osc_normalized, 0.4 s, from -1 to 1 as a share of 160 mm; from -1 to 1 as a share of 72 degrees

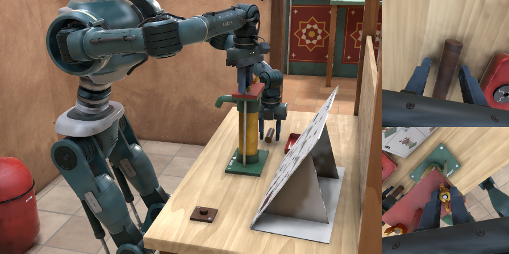R 489 -63 269, 0 1 -100, -49 -87 -1, 16. L 533 179 21, 0 0 -100, 100 0 0, 44. Base. Camera 743 -1390 681, -28 89 -37, 96 29 -3

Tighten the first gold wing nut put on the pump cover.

[0.002, -0.002, -0.009, -0.004, -0.002, 0.000, 0.27, 0.003, -0.003, -0.013, 0.000, 0.000, 0.000, 0.81, 0.000, 0.000, 0.000]
